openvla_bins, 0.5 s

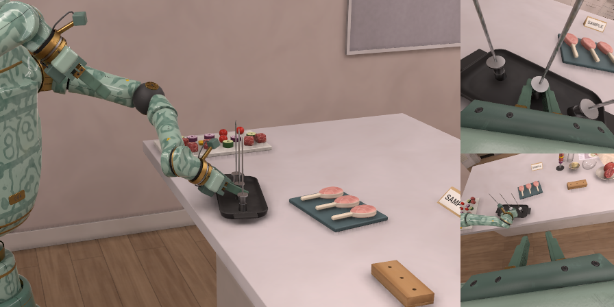R -267 -132 1495, 66 58 48, 39 28 -88, 34. L 29 102 1939, 79 39 47, 39 28 -88, 19. Base. Camera 734, -1 -95 -32

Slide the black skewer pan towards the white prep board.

128 128 128 128 128 128 79 128 128 128 128 128 128 0 92 176 128
